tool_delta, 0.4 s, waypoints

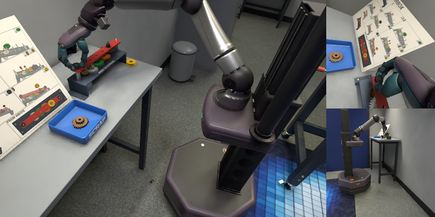R -252 419 635, 0 100 0, -90 0 -43, 17, tips 15 30 124, 24 62 125, 7 62 125, -10 40 62, -21 40 56. Base. Camera 1357, 7 68 73, 99 -10 0

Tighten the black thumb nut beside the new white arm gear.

R501499500499499608485t501516495i499491497m499490496r500500496l500501497 B500500500
